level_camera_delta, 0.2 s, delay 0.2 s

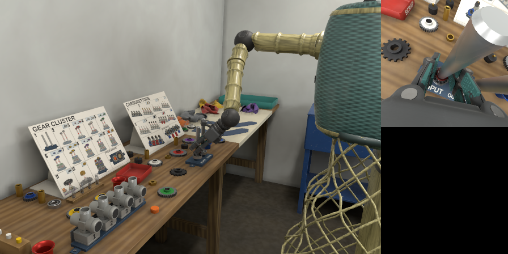R 38 525 1440, -67 72 19, 28 0 96, 31. Base. Camera 601, 1 28 96, 100 -2 0

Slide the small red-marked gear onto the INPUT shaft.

R500503500500500500515 B500500500
